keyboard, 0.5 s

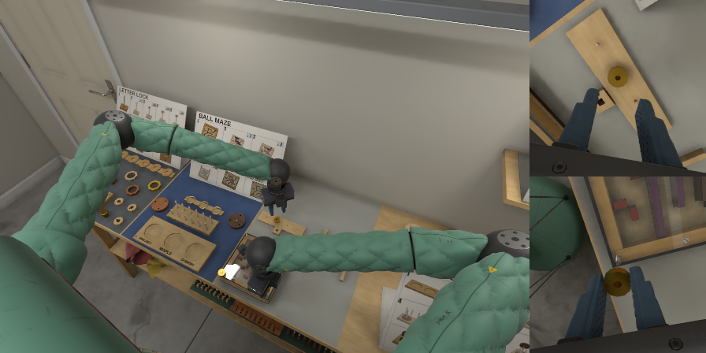R -28 888 372, 0 100 0, 50 0 87, 24. L 16 904 674, 0 100 0, 95 0 30, 36. Base. Camera 989, -3 73 69, 100 4 0

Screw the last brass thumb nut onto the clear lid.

R> f32 w1 x24 L> a3 f49 w5 q1
